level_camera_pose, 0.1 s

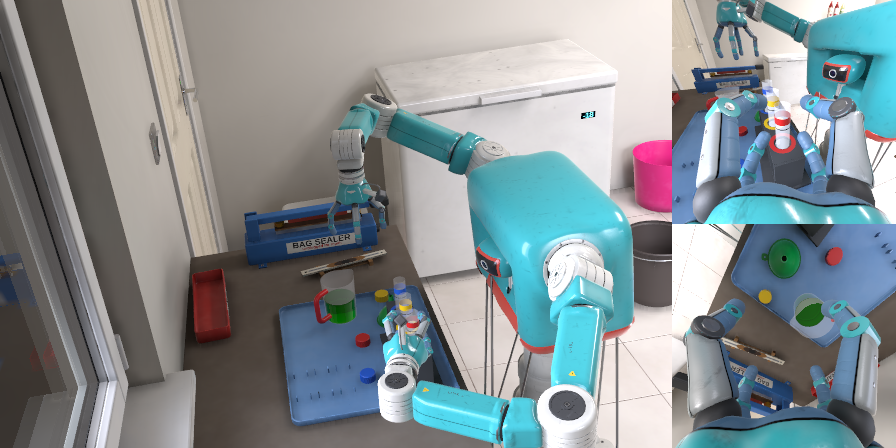R -49 898 1672, 1 100 0, -100 1 0, 104, tips 0 -60 124, 58 0 124, 0 58 124, -58 0 124. L 42 937 1309, 18 0 98, 70 -70 -13, 52, tips 0 32 123, 33 0 123, 0 -33 123, -33 0 123. Base. Camera 1134, -5 47 88, 99 11 0
R488725668501600500400501500104t500500500i500500500m500500500r500500500 L511734577518500598570430487052t500500500i500500500m500500500r500500500 B500500500

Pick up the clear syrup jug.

R482727666500600499408500539107t500499500i502500500m500502500r498500500 Lr501500500
